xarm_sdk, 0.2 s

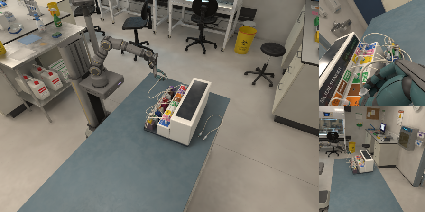R 649 101 1097, 92 17 -35, 4 -94 -33, 8, tips 13 28 104, 20 49 105, 6 48 105. Base. Camera 1166 -906 1977, -34 60 -72, 88 48 -1
arm.set_servo_cartesian([649.2, 100.6, 1097.3, -137.0, -61.3, -36.5])
arm.set_gripper_position(82)
arm.move_thumb(12.5, 27.9, 104.3)
arm.move_index(19.7, 48.7, 105.5)
arm.move_middle(6.2, 47.7, 105.0)
base.move(0.0, 0.0, 0.0)

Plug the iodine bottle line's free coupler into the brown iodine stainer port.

arm.set_servo_cartesian([720.4, 65.0, 1103.2, -156.5, -64.1, -13.2])
arm.set_gripper_position(0)
arm.move_thumb(12.8, 43.1, 99.2)
arm.move_index(18.3, 41.4, 102.9)
arm.move_middle(4.7, 40.7, 102.0)
base.move(-0.2, -0.1, 0.0)
